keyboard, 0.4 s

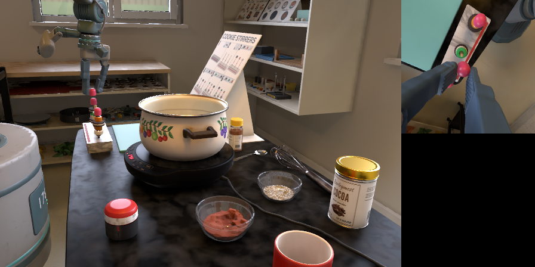R -356 231 1087, -9 99 -5, -84 -11 -53, 20. Base. Camera 397, 1 32 95, 100 -2 0

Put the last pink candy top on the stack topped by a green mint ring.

> d7 f17 s5 k1 x5
